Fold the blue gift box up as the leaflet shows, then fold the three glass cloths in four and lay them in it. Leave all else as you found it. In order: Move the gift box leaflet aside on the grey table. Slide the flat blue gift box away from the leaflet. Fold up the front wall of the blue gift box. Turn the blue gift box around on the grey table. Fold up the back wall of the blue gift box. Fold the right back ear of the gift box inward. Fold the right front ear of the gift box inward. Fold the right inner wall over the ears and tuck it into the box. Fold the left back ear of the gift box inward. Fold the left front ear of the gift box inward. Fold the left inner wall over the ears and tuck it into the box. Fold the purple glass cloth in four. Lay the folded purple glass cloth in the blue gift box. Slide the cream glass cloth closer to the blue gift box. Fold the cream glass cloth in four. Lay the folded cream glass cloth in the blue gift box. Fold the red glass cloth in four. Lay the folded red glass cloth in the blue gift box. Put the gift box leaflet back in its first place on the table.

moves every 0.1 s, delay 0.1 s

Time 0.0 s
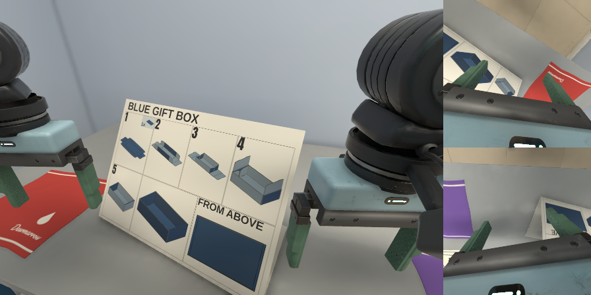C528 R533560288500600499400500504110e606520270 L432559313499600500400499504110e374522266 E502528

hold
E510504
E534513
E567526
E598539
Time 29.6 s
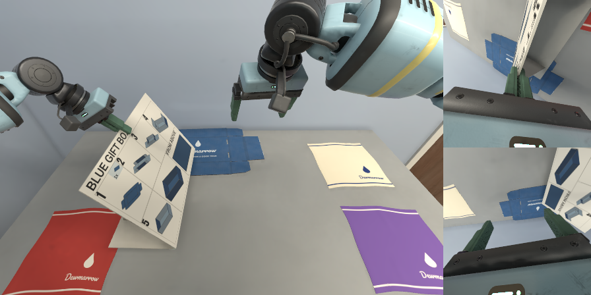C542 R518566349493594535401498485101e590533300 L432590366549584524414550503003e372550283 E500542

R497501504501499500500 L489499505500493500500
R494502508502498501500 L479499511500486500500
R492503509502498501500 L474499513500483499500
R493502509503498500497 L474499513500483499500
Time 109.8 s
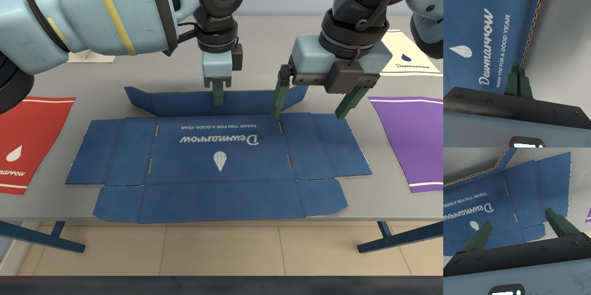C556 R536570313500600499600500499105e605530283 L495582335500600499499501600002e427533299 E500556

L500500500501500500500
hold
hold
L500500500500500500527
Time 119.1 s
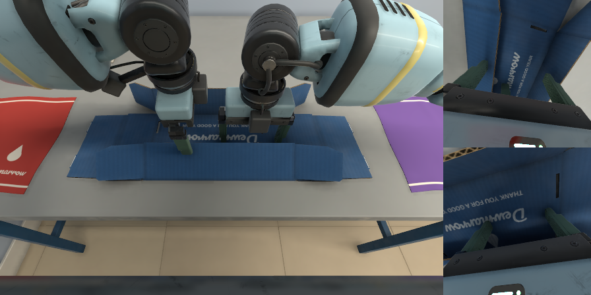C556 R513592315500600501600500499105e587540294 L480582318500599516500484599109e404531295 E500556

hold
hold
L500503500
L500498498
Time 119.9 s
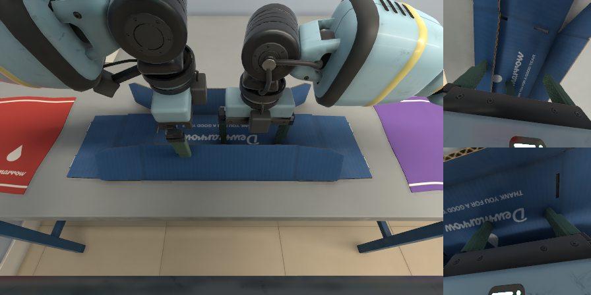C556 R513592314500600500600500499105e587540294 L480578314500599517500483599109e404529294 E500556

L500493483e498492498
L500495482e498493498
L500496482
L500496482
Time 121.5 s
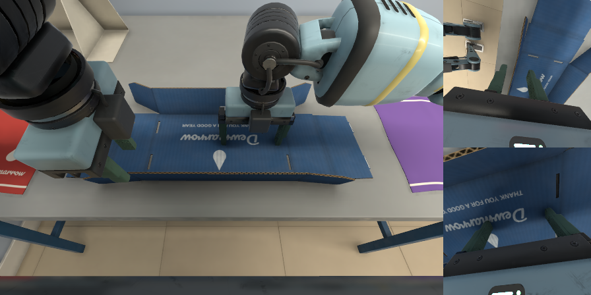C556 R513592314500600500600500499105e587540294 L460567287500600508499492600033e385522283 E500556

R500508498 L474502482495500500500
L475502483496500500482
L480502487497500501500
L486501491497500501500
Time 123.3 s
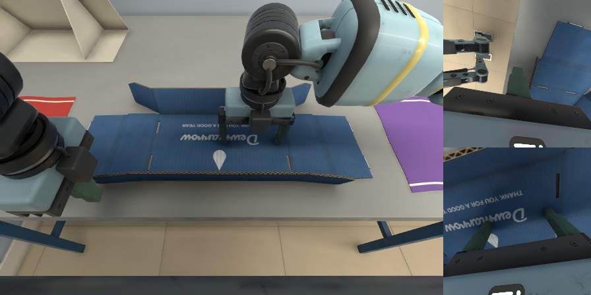C556 R513592314500600501600500499105e587540294 L445583281500600500501500600000e369534270 E500556

L499510520
L497505523
L496502524
L499500525
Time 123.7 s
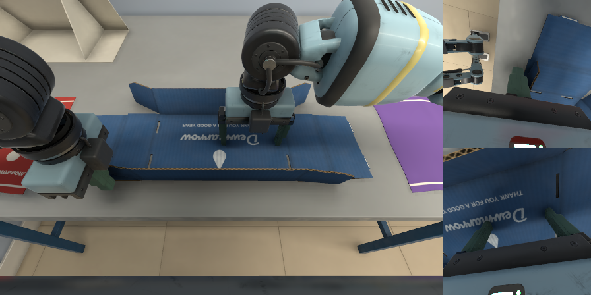C556 R513592314500600501600500499105e587540294 L445588289500600500501500600000e370537272 E500556

L504499525
L510500523e510498512
L514500520500500499500e514498514
L518500518e515498515
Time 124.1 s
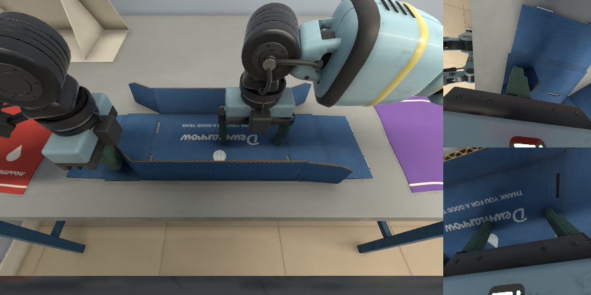C556 R513592314500600501600500499105e587540294 L447588300500600500501500600000e374537275 E500556

L520500514
L523500510
L524500506
L524500501
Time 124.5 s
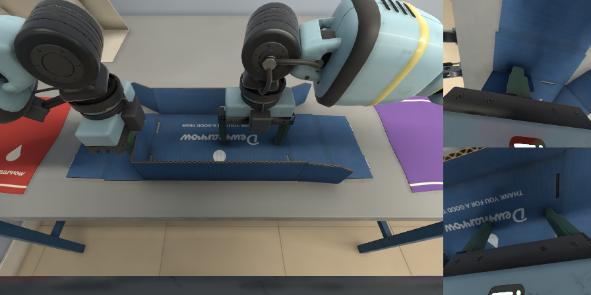C556 R513592314500600501600500499105e587540294 L456588306500600500501500600000e382537283 E500556

L524500497
L523501492
L520501488
L515500488
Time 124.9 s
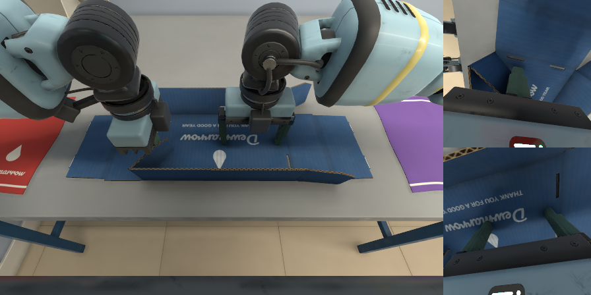C556 R513592314500600501600500499105e587540294 L466588304500600500501500600000e390537288 E500556

L509500491
L505500496
hold
hold
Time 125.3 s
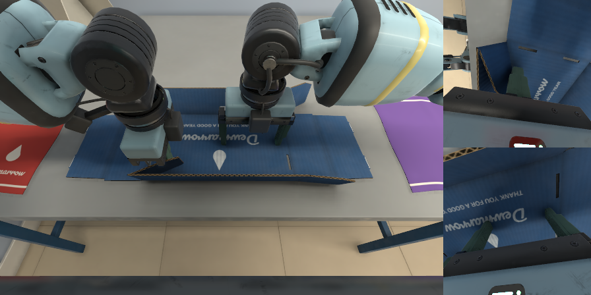C556 R513592314500600501600500499105e587540294 L470588300500600500501500600000e394537290 E500556

hold
hold
L501500498
L502501496
L503501496
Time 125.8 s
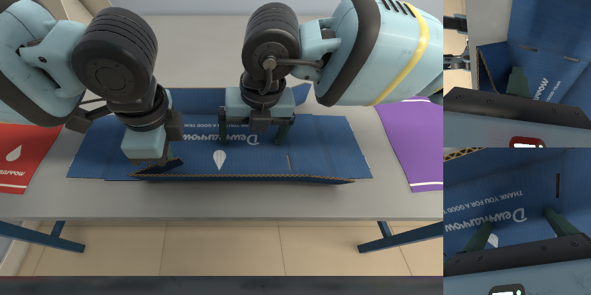C556 R513592314500600501600500499105e587540294 L471588300500600500501500600000e394537290 E500556

L502500497
L501500498
L500499500
L497495506
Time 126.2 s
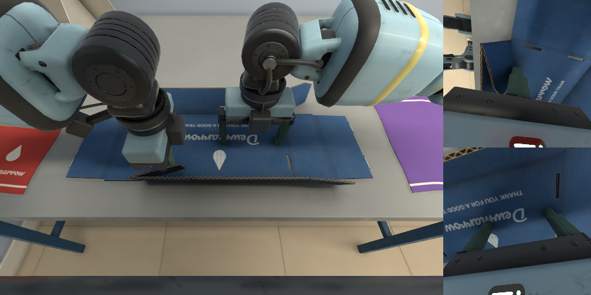C556 R513592314500600501600500499105e587540294 L471588298500600500501500600000e395537290 E500556

L493490512e495492497
L488485515e490488494
L483482515e487490492
L481479512
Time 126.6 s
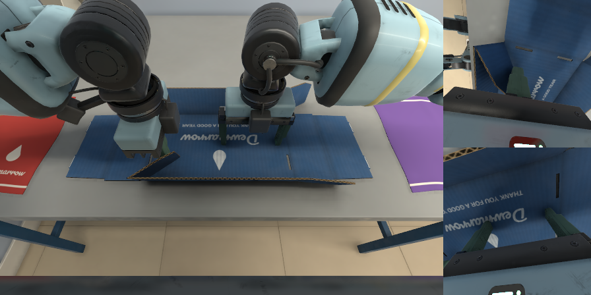C556 R513592314500600501600500499105e587540294 L468584303500600500501500600000e392534289 E500556

L481477508
L484475504
L487476504
L485479515
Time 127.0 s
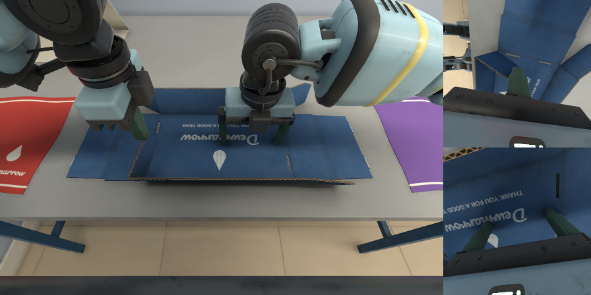C556 R513592314500600501600500499105e587540294 L461574306500600500501500600000e387530285 E500556

L482483527
L483491535
L487497539e503498502
L489501540e508497505
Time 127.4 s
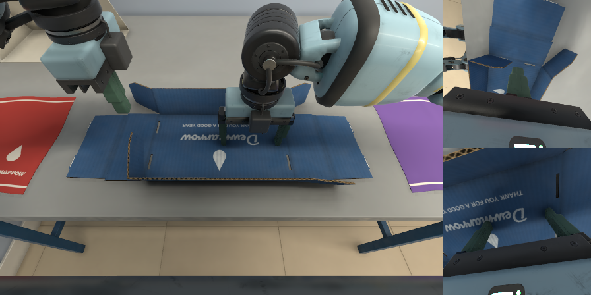C556 R513592314500600501600500499105e587540294 L454566317500600500501500600000e385528284 E500556

L489501540
L489502540
L491502540500500500500
L499504540
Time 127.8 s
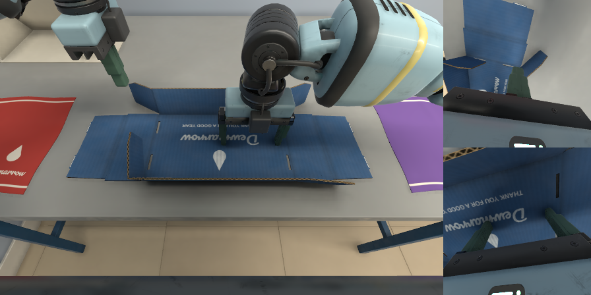C556 R513592314500600501600500499105e587540294 L449566334500600500501500600000e390528287 E500556

L508507539
L515512536
L518519530
L514529518e518511508
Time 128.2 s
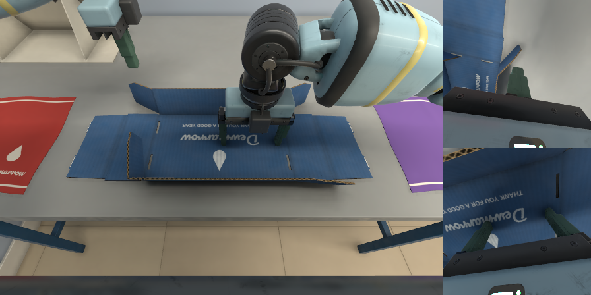C556 R513592314500600501600500499105e587540294 L451569351500600499501501600000e402529293 E500556

L508537506e503514502
L500538492
R500508498 L495533484
L496520488
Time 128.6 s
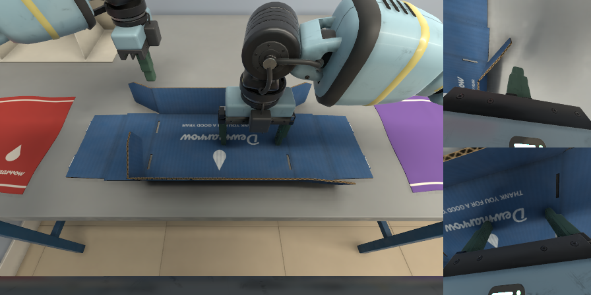C556 R513592314500600500600500499105e587540293 L454583353500600500501500600000e404535295 E500556

L499507496
R500509498
hold
L499500500
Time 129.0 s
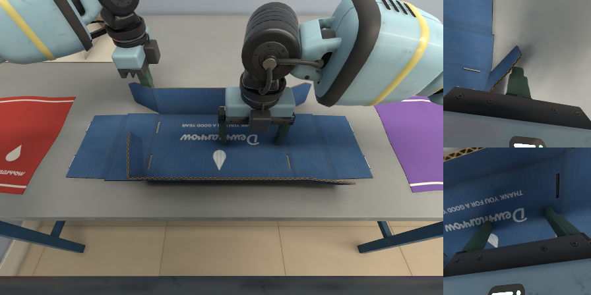C556 R513592314500600501600500499105e587540294 L453588350500600500501500600000e401537293 E500556

L495500497
L490500493
L486501487
L485501482
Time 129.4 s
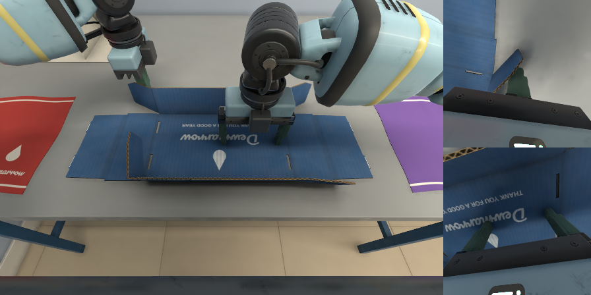C556 R513592314500600501600500499105e587540294 L451588348500600500501500600000e398538292 E500556

L488500478
L492500475e479498487
L497500474e483497489
L502500474
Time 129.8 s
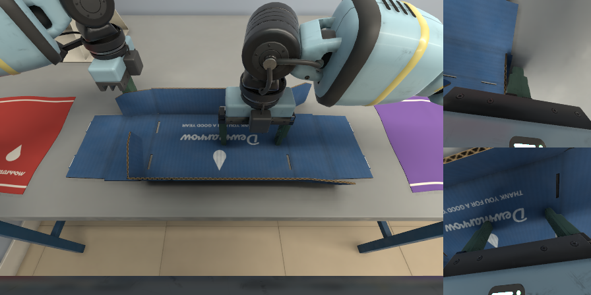C556 R513592314500600500600500499105e587540294 L446588339500600500501500600000e388538287 E500556

L509501476
L514500478
L519500482
L522500486
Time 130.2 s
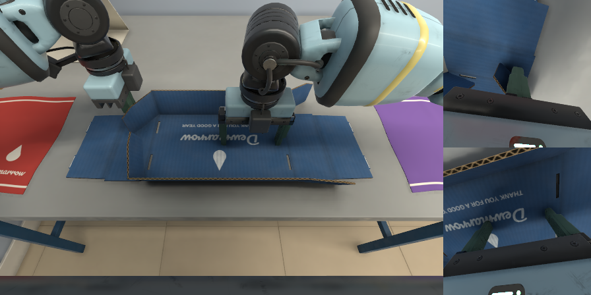C556 R513592314500600500600500499105e587540294 L449588328500600500501500600000e385538285 E500556

L525501491
L527501496
L527500501e520497512
L526500507e522496512
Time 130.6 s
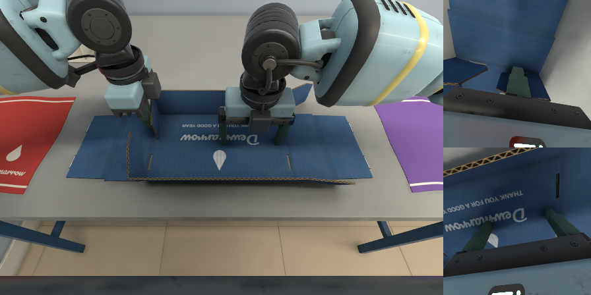C556 R513592314500600500600500499105e587540294 L459588323500600500501500600000e391538288 E500556

L524500513
L521501516
L515501515
L508500512
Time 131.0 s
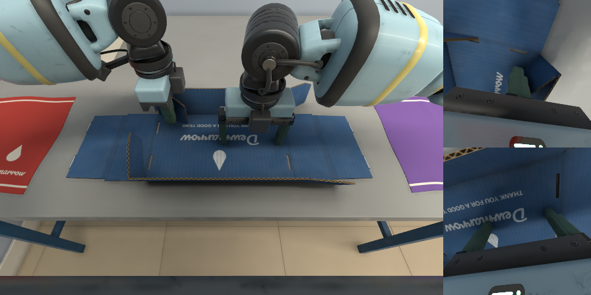C556 R513592314500600500600500499105e587540294 L470588328500600500501500600000e401538293 E500556

L503500507
hold
hold
L500500500
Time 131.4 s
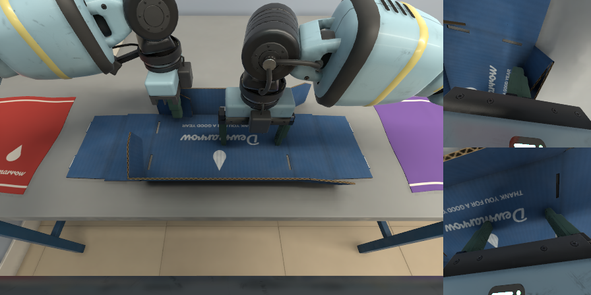C556 R513592314500600500600500499105e587540294 L472588331500600500501500600000e404538295 E500556

L497496495
L492490489
L487485487
L483481486
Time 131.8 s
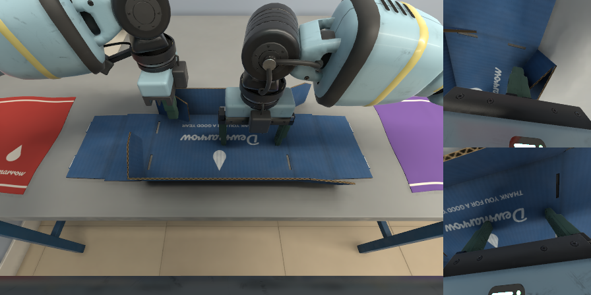C556 R513592314500600500600500499105e587540294 L469585328500600500501500600000e401537294 E500556

L481478489
L481476493e483485490
L484475496e488484492
L490475498
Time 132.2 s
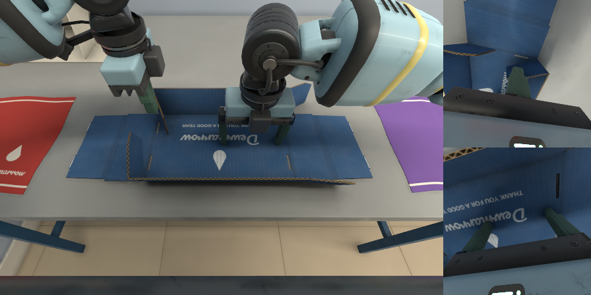C556 R513592314500600500600500499105e587540294 L461575323500600500501500600000e394532290 E500556

L500474496
L508477494
L508486495
hold
